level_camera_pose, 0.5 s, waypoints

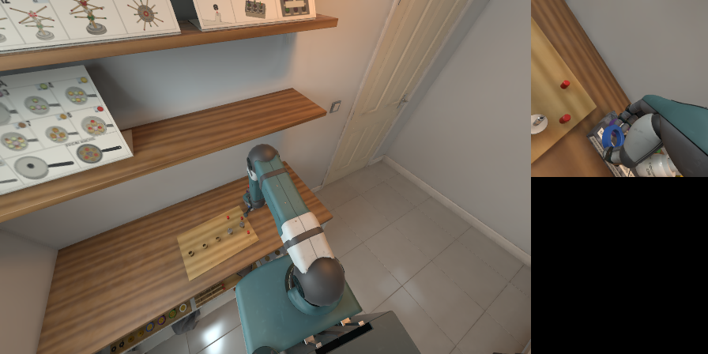R -88 938 576, 14 98 11, -60 0 80, 38, tips 15 21 124, 21 73 125, 4 74 125. Base. Camera 1059, 0 76 65, 100 0 0
R478734394514598511440500580038t500500500i500500500m500500500 B500500500

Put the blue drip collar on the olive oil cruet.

R520724421517598506470500595023t501512498i500492498m500495499
